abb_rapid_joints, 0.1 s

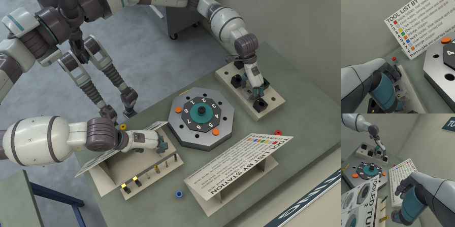R joints 135 55 -108 109 98 -47 3, 716 -157 291, 1 0 -100, 64 77 1, 46, tips 21 25 153, 34 91 155, 9 91 155. L joints 66 59 -38 93 62 -59 9, 791 437 90, 1 0 -100, -97 23 -1, 53, tips 21 -20 153, 34 -93 155, 9 -93 154. Torso joints 454. Base. Camera 1031 -276 1164, -37 28 -89, 71 70 -7
T_ROB_R: MoveAbsJ [135.4,55.1,-108.1,109.1,98.1,-47.4,2.6], vmax, fine, tool0;
T_ROB_R: g_MoveTo 45.9;
T_ROB_R: Set_thumb [20.8,24.9,153.0];
T_ROB_R: Set_index [34.0,91.1,155.0];
T_ROB_R: Set_middle [9.4,91.1,154.7];
T_ROB_L: MoveAbsJ [65.9,59.5,-38.5,92.7,62.2,-59.2,8.6], vmax, fine, tool0;
T_ROB_L: g_MoveTo 52.8;
T_ROB_L: Set_thumb [21.3,-20.1,153.1];
T_ROB_L: Set_index [33.8,-93.4,154.5];
T_ROB_L: Set_middle [9.1,-93.3,154.3];
Set_torso [454.0];
Set_base [0.0,0.0,0.0];

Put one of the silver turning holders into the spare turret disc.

T_ROB_R: Set_thumb [21.0,24.5,153.3];
T_ROB_R: Set_index [33.9,91.6,155.2];
T_ROB_L: MoveAbsJ [66.0,59.5,-38.5,92.7,62.2,-59.3,8.6], vmax, fine, tool0;
T_ROB_L: g_MoveTo 33.6;
T_ROB_L: Set_thumb [23.5,-52.2,146.3];
T_ROB_L: Set_index [32.7,-78.2,151.4];
T_ROB_L: Set_middle [8.2,-78.2,150.2];
